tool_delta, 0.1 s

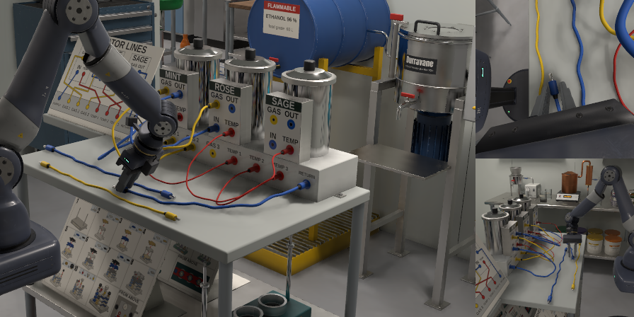R -263 682 1796, -45 85 28, 54 0 84, 22. Base. Camera 703, 1 32 95, 100 -2 0

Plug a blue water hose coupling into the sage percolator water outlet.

R497500504500500500500 B500500500
